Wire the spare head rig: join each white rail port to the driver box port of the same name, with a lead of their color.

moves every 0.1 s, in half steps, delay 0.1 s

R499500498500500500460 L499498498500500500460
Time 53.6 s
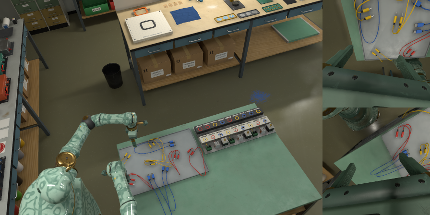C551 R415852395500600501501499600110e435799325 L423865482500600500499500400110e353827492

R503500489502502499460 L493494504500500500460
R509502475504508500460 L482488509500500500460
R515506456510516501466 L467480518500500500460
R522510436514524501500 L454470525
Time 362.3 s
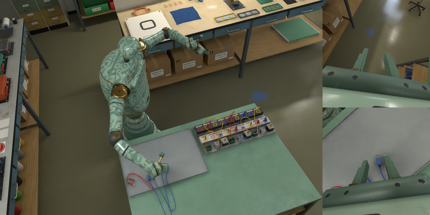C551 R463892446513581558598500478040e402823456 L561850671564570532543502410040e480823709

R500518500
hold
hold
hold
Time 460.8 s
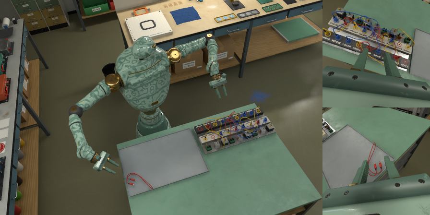C551 R397867427577558473467500406040e330821510 L576855554530571436410500457040e561813660

hold
hold
R497500499
hold
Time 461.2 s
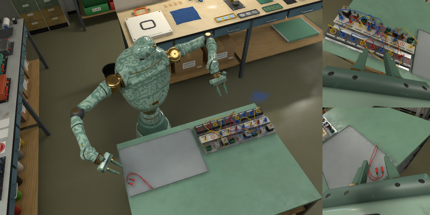C551 R401867426578558475469500405040e334821507 L577855557532571437411500455040e559814664

L501500502
hold
hold
R512502496
R524510489
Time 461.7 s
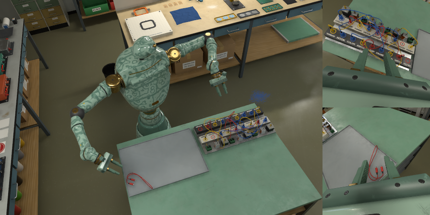C551 R401867426578558475469500405040e334821507 L577855557532571437411500455040e559813664

R527534488
R520560491
R513582495
R508592498
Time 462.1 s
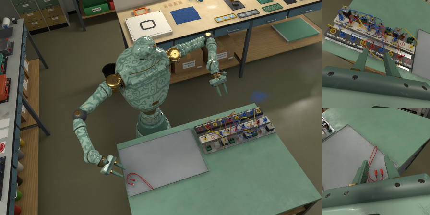C551 R405874424578558475469500405040e338824504 L577855557532571437411500455040e559813664

R504590500500498500500
R503574501
R500554500499500498500
R500540500
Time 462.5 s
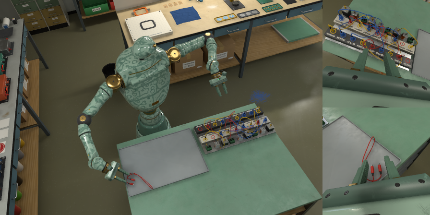C551 R407891424578558476470500404040e344832501 L577855557532571437411500455040e559813664

R500520500
hold
hold
R504510500501500502480
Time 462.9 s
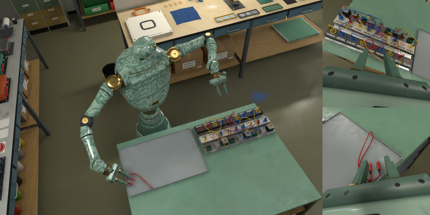C551 R407897424578557475470500405040e346836500 L577855557532571437411500455040e559813664

R511526499
R515540499
R512546498
R507544501
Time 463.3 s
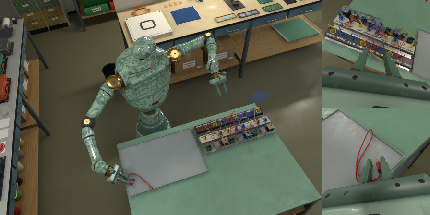C551 R409902424578558476470500405020e349838499 L577855557532571437411500455040e559813664

R503536501
R500528500
R500522500
hold
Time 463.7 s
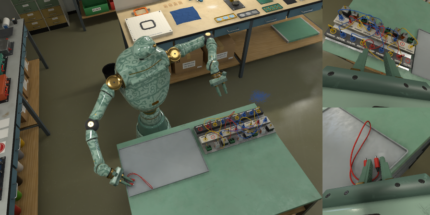C551 R409910423578558476470500405020e353844499 L577855557532571437411500455040e559813664

R498506501
R498506501
hold
R498506501503500501480
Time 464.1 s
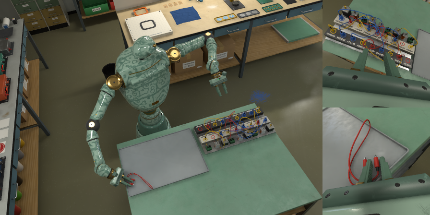C551 R410911423578557475470500405020e354845499 L577855557532571437411500455040e559813664

R498502501
R500498500
hold
hold
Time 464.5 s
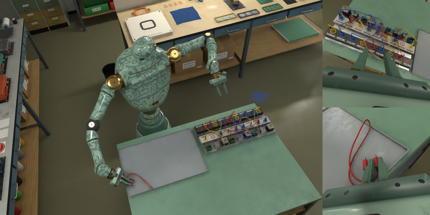C551 R410911423578557476470501405011e354844499 L577855557532571437411500455040e559814664

hold
hold
hold
R498482501
R498464501498500501500
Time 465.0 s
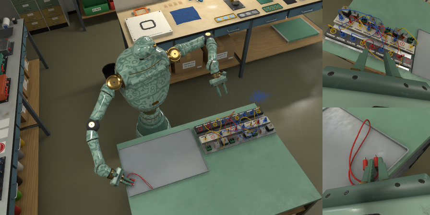C551 R410910423578558476470501405011e354844499 L577855557532571437411500455040e559813664

R502442504496500502500
R506424503492498507500e460444506
R514404506480492518500e457428505
R524392510469484530500
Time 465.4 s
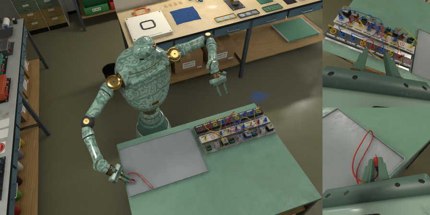C551 R410897424576559474471495404011e347836500 L577855557532571437411500455040e559813664

R541388517459476542500
R555396522454472550500
R575416530452468558500
R590438533450464563500
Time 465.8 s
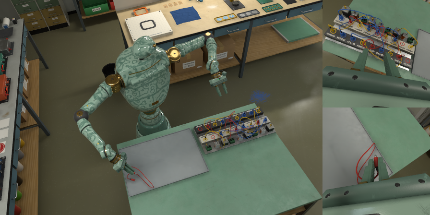C551 R420875428561572466494461408011e342821500 L577855557532571437411500455040e559813664

R599464535455462568500
R602482538460460569500
R603494540465458571500
R604498542470456571500
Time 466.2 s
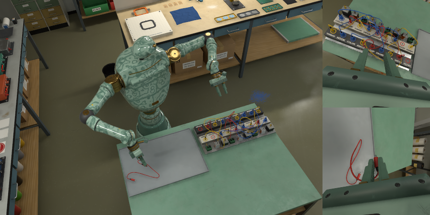C551 R441869436534583456542444428011e355812492 L577855557532571437411500455040e559813664

R608500544477456571500
R609500546483456570500
R609500546489460567500
R604498546494464560500
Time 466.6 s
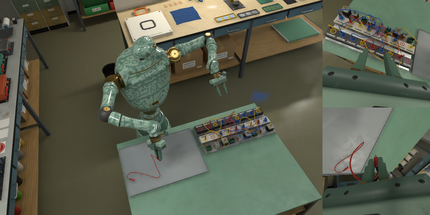C551 R464869445506586449584469457011e388802486 L577855557532571437411500455040e559813664

R593496541499472544500
R575498534501480531500
R554500523500486521500
R536500517500492513500
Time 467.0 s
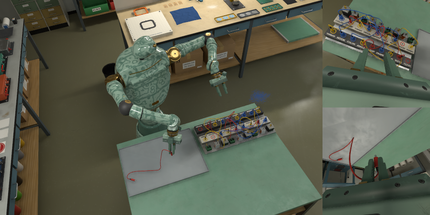C551 R482869452489584448596496473011e419799494 L577855557532571437411500455040e559813664

R518498508501496506500
hold
hold
hold
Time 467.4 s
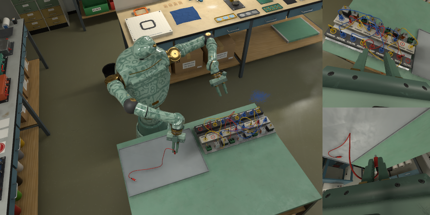C551 R485869454486584447597501476011e426800497 L577855557532571437411500455040e559813664

hold
B500500501
B500500508
B500500520
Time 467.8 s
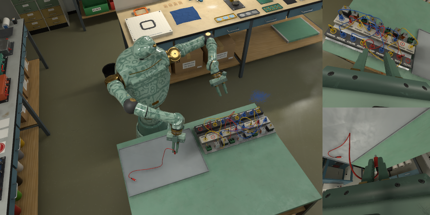C551 R486869454487584447597500476011e426800497 L577855557532571437411500455040e559813664

B500500535
B500501549
B499501561
B499501569
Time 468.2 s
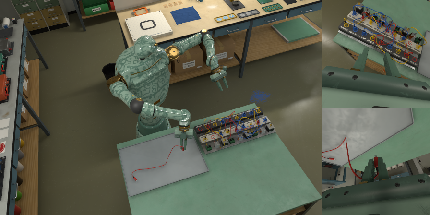C551 R503869461493584446599500487011e436800497 L582855574539571441416500445040e554813676

B499500574
R498500501 B500500575
B500500575
B500501569
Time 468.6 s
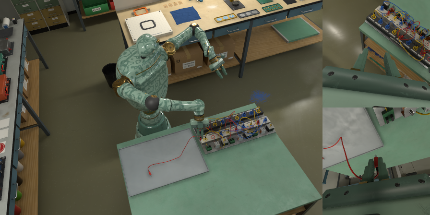C551 R532869479504584446600500509011e458800500 L585855607550571450430500429040e536813700

B499501562
B499501551
B499500539
B500500523
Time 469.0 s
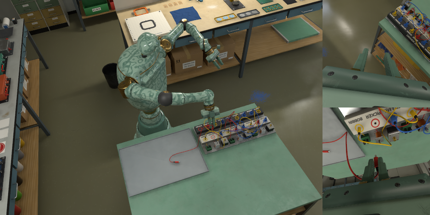C551 R552869499513584447597500525011e477800507 L583855633558571459443500418040e518813717

hold
hold
hold
hold
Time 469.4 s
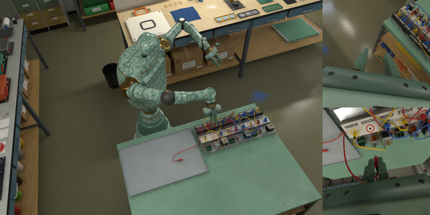C551 R555869501515584448596500528011e481800509 L582855637559571461445500416040e513813721

hold
hold
R497516499
R497534499
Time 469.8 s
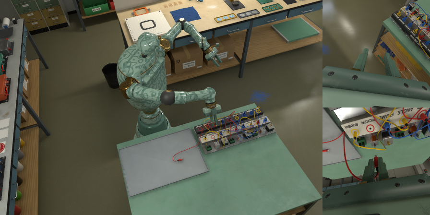C551 R555869501515584448596500528011e481800509 L582855637559571461445500416040e513813721

R497558499
R498574501
R498582501
R500578500
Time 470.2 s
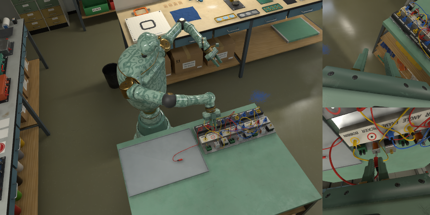C551 R554882501514584448596501528011e483806509 L582855637559571461445500416040e513813721

R500560500
R498542501
R498520501
R498506501499500498500
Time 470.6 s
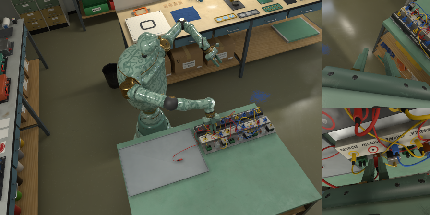C551 R554894501515584448596501528011e484815511 L582855637559571461445500416040e513813721

hold
hold
hold
R496506497
R494512497498500501500
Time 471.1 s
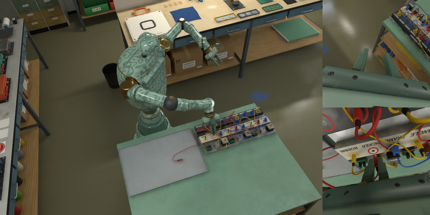C551 R554894501515584447596500528011e484816511 L582855637559571461445500416040e513813721

R494514497497500499500
R496512497497500499500
R497512499
R500510500
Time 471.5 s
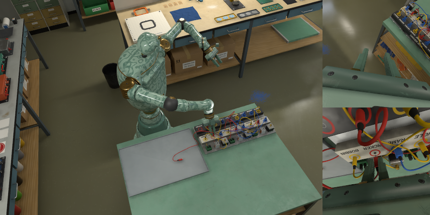C551 R553897501515583446596500528011e484817511 L582855637559571461445500416040e513813721

R500510500
R500510500
hold
hold
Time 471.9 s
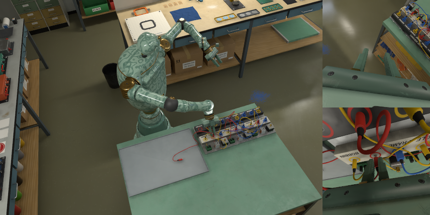C551 R553899501515583446596500528011e484819511 L582855637559571461445500416040e513813721

hold
R500506500
R500510500
R500516500503500501500
R500522500505500502500
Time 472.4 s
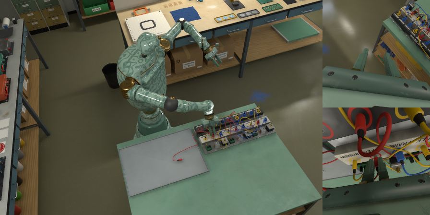C551 R553899501515582446596501528011e485819512 L582855637559571461445500416040e513813721

R500524500
R500522500505498502500
hold
hold
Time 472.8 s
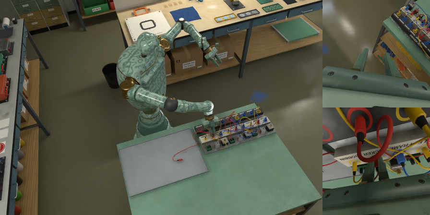C551 R553901501515583446596500528011e485821512 L582855637559570461445500416040e513813721

hold
R500512500503500501500
R500504500500500500500
R500500500
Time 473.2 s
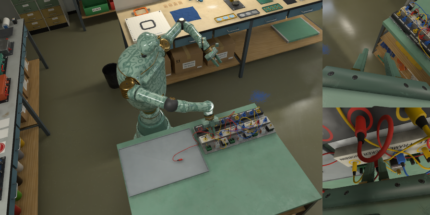C551 R553901501515583446596500528011e485821512 L582855637559571461445500416040e513813721

R500496500500498500500
hold
hold
R500498500499500498529
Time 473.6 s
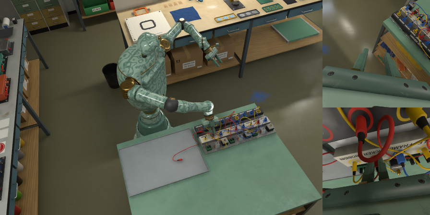C551 R553901501515583446596501528011e485820512 L582855637559571461445500416040e513813721

hold
hold
R498498501
R497484506
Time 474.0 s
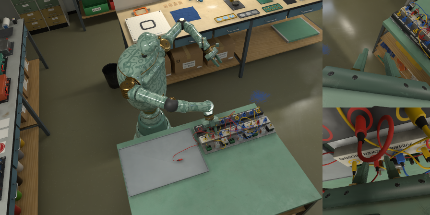C551 R553901501516583446596500528040e484820512 L582855637559571461445500416040e513813721

R493466513
R489444517500504500500
R483426514500508500500
R471410497499526503500
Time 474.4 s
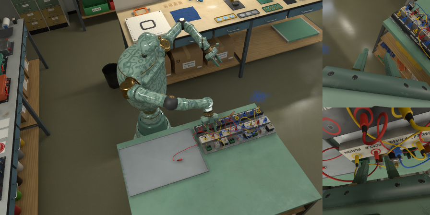C551 R552892504515583446596500527040e484815511 L582855637559571461445500416040e513813721

R461402482497544504500
R457396471492558502500
R456400465489562501500
R459408465489556501500
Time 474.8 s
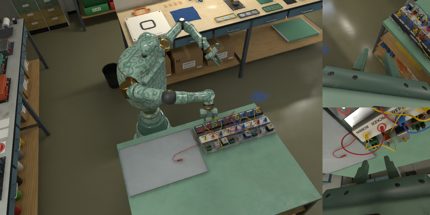C551 R544872500497581441600501496040e483801511 L582855637559571461445500416040e513813721

R465422469489546501500e495468512
R473442476492530502500
R482462483494518501500
R491480491
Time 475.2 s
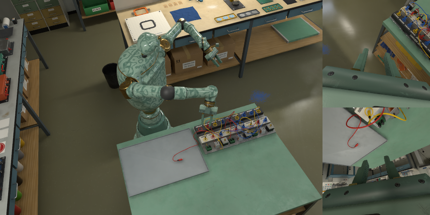C551 R538857494479577440595500468040e482794513 L582855637559571461445500416040e513814721

R496492497
hold
hold
R488504491502502495500
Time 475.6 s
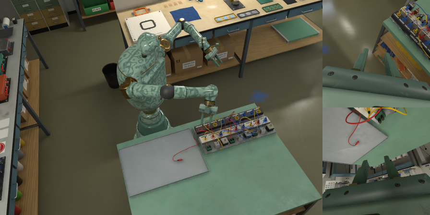C551 R537856493478577439594500466040e481792514 L582855637559571461445500416040e513813721

R474510482505506488500
R459514470509508479500
R445518461512512468500
R432522455518518458500
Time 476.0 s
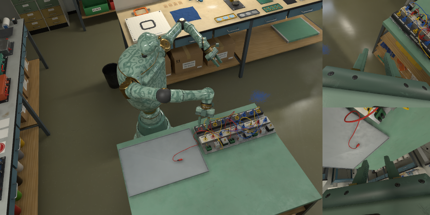C551 R531858489484581444592491462040e476791505 L582855637559571461445500416040e513813721

R427526453525524450500
R429524452531526447500
R431524456534528450500
R434522458536530453500
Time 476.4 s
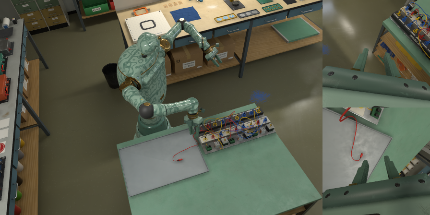C551 R517863479507592460577470444040e451794481 L582855637559571461445500417040e513813721

R437524459539530454500
R438526461543530457500
R438530461546530459500
R439542462549528465500
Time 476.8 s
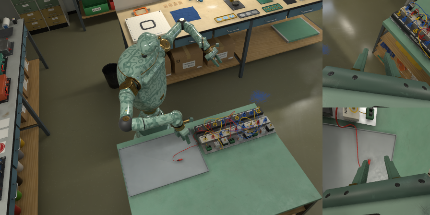C551 R504868471532593483551468420040e419807470 L582855637559571461445500417040e513813721

R443556465551526468500
R456572474550524471500
R470584482545522474500
R483584489532516483500
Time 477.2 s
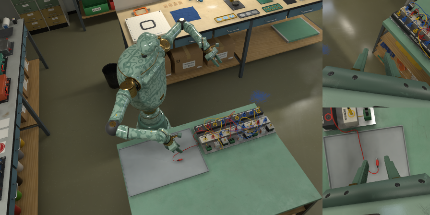C551 R493881464551585508530491405040e397817471 L582855637559571461445500416040e513813721

R490576494516508491500
R497556499505502497500
R498540501502500499500
R498520501
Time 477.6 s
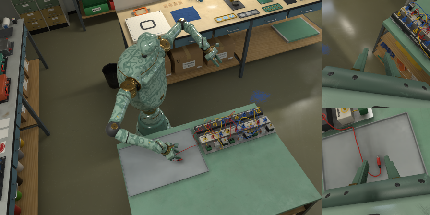C551 R492895462557581514524500403040e397821472 L582855637559571461445500416040e513813721

hold
hold
hold
R503514501500502500479
R505528502500504500500
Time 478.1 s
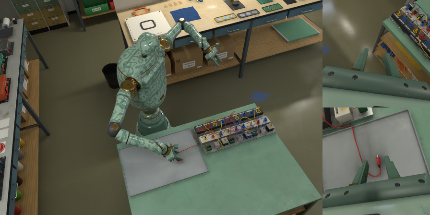C551 R491897463557581514524500403040e397821471 L582855637559571461445500416040e513813721

R505544502500504500500
R505550502500506500500
R504548503e523508497
R501538502
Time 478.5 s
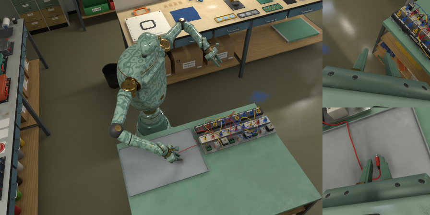C551 R493905463557581513521500402019e401824471 L582855637559571461445500416040e513814721

R502528499
R500524500
hold
R498512501
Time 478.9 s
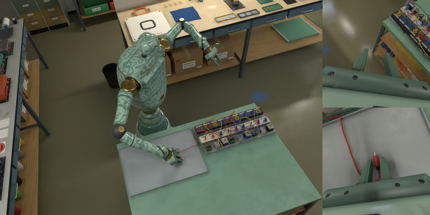C551 R493911463558581512521500402018e404825471 L582855637559571461445500416040e513813721

hold
hold
R498506501501500502481
R498500501
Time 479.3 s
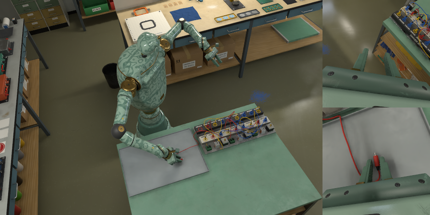C551 R493911463558580511521499402017e404826471 L582855637559571461445500416040e513814721

hold
hold
hold
hold
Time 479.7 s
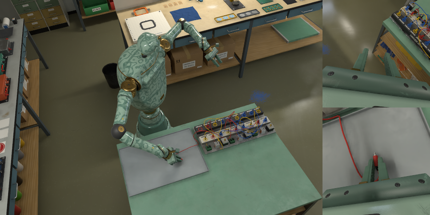C551 R493911463558581512521500402010e404825471 L582855637559571461445500416040e513814721

hold
R500482500
R500462500
R501438502496498500500
R503420505489494501500
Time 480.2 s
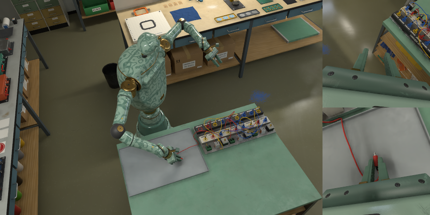C551 R493907463558581512521500402010e402824471 L582855637559571461445500416040e513814721

R508398511473484501500
R516384521456474503500
R529384537439464508500
R542392552430458513500
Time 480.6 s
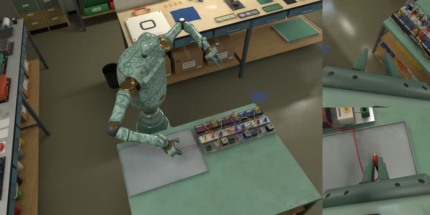C551 R495888465556583503531483406010e396818471 L582855637559571461445500416040e513814721

R554418571425456517500
R563446584425454525500e628456488
R566470589426454531500e664440500
R567484591428456534500
